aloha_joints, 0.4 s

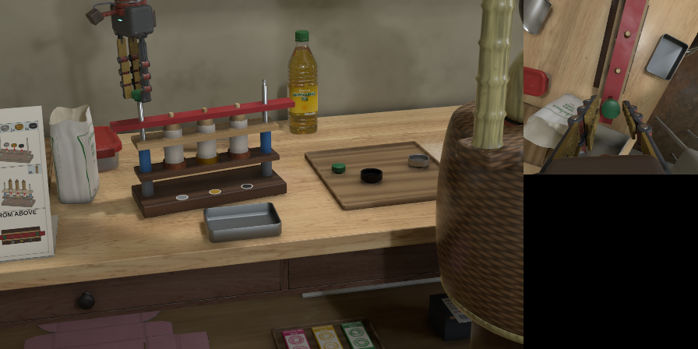R joints -39 57 10 43 0 70 120, 662 521 269, -1 -1 -100, -99 -17 2, 42. Torso joints 329. Camera -885 1020 742, 82 -42 -39, -46 -89 -3
[-0.688, 1.002, 0.178, 0.743, 0.004, 1.227, 2.090, 0.32, 0.329]

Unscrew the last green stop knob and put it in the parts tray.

[-0.688, 0.993, 0.183, 0.751, 0.006, 1.214, 2.798, 0.18, 0.329]
